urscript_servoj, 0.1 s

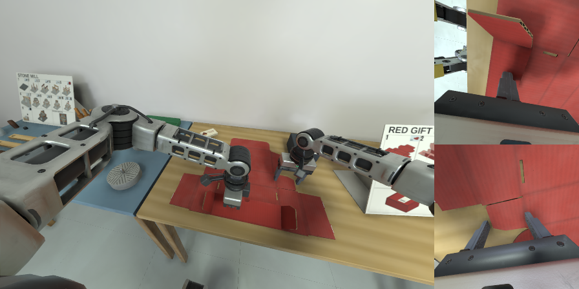R joints 73 28 -90 66 81 -75 38, 536 -171 774, 0 3 -100, -4 100 3, 76. L joints 81 19 -105 101 78 -74 -3, 374 30 790, 0 1 -100, 100 3 0, 0. Torso joints 377. Base. Camera 120 20 1260, 74 18 -64, 24 -97 0
servoj([1.2748, 0.4826, -1.5747, 1.1588, 1.4117, -1.3173, 0.6558]) # right
rq_move(79) # right
servoj([1.4162, 0.3326, -1.8400, 1.7702, 1.3587, -1.2983, -0.0533]) # left
rq_move(255) # left
set_torso([0.377])
set_base([0.000, 0.000, 0.0000])

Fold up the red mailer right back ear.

servoj([1.2684, 0.4785, -1.5771, 1.1498, 1.4099, -1.3096, 0.6520]) # right
rq_move(88) # right
servoj([1.4057, 0.3302, -1.8454, 1.7539, 1.3542, -1.2889, -0.0621]) # left
rq_move(254) # left
set_torso([0.376])
set_base([0.000, 0.000, 0.0001])
